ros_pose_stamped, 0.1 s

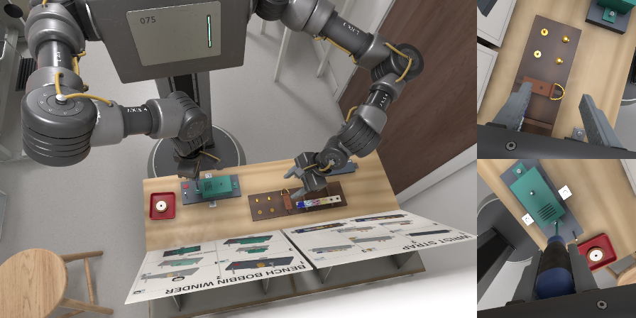R 381 -26 167, 0 0 -100, 91 -42 0, 29. L 460 266 93, 2 -42 -91, -100 -3 0, 60. Base. Camera 753 -26 1002, -41 15 -90, 24 97 5
right_pose: {position: {x: 0.3811, y: -0.0255, z: 0.1668}, orientation: {x: 0.844, y: 0.537, z: 0.000, w: 0.002}}
right_gripper: {position: 0.0289}
left_pose: {position: {x: 0.4605, y: 0.2659, z: 0.0931}, orientation: {x: 0.699, y: -0.682, z: 0.156, w: 0.149}}
left_gripper: {position: 0.0596}
base: {forward: 0.0000, left: 0.0000, turn_left: 0.000}

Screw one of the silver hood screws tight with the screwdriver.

right_pose: {position: {x: 0.3813, y: -0.0254, z: 0.1797}, orientation: {x: 0.843, y: 0.538, z: -0.001, w: 0.002}}
right_gripper: {position: 0.0015}
left_pose: {position: {x: 0.4607, y: 0.2658, z: 0.0928}, orientation: {x: 0.699, y: -0.682, z: 0.156, w: 0.149}}
